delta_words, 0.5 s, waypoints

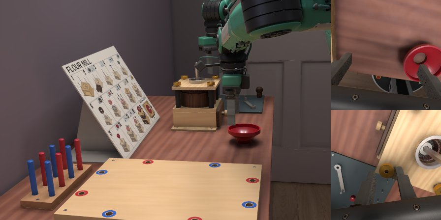R 166 271 1504, 0 100 -1, -95 -1 -31, 33. L 174 337 1149, 0 100 0, 25 0 97, 110. Base. Camera 1253, -1 26 96, 100 6 0

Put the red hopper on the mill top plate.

R right 14 up 7 away 23 ccw 36 L right 40 down 30 away 82 B500500500
